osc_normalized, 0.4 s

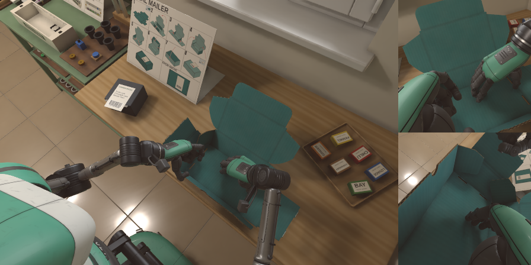R 520 -86 16, 4 1 -100, 2 100 2, 96, tips 16 -7 124, 21 106 124, 4 107 125, -13 107 122, -28 104 102. L 440 14 120, 2 -44 -90, -100 -3 -1, 28, tips 16 -17 107, 16 -77 108, 6 -44 75, -10 -40 66, -21 -39 60. Base. Camera 257 -258 870, 33 39 -86, 66 -75 -9

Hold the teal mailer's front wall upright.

[0.000, 0.000, 0.000, 0.000, 0.000, 0.000, -1.00, 0.000, 0.000, 0.000, 0.000, 0.000, 0.000, 0.000, 0.000, 0.000, 0.000, 0.000, 0.000, 0.000, 0.000, 0.000, 0.000, 0.000, 0.000, 0.000, 0.000, 0.000, 0.36, 0.003, 0.016, 0.025, 0.003, -0.019, 0.034, 0.000, -0.003, 0.025, 0.001, 0.005, 0.009, 0.000, 0.000, 0.000, 0.000, 0.000, 0.000]
